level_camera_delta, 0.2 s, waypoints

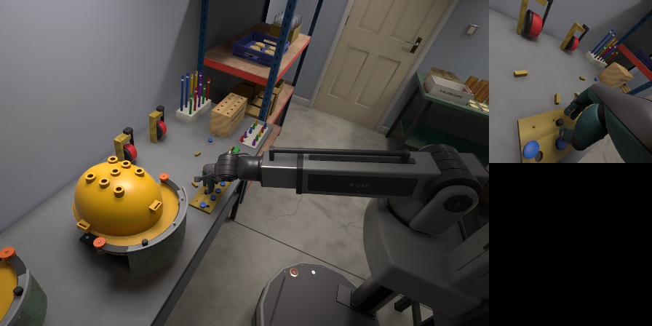R 0 732 691, 0 100 0, -32 0 95, 22, tips 16 29 122, 24 66 123, 6 66 123, -8 32 78, -18 32 70. Base. Camera 782, 12 65 75, 98 -18 0

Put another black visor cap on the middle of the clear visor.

R495511502500500500501t500500500i500500500m500500500r500499499l500500500 B500500500
